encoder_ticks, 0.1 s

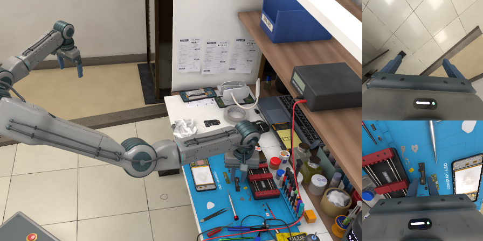R joints 44 41 36 28 -89 -65, 605 -706 19, 0 1 -100, -54 84 1, 25. L joints 43 0 60 0 -103 0, 724 239 36, 0 0 -100, 0 100 0, 110. Torso joints 728. Camera -264 -1018 1040, 64 41 -65, 56 -83 3
2552,2512,2459,2368,1040,1312,25,2541,2048,2733,2048,871,2048,110,728

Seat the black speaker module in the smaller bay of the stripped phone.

2555,2509,2444,2364,1054,1308,25,2541,2048,2733,2048,871,2048,110,728
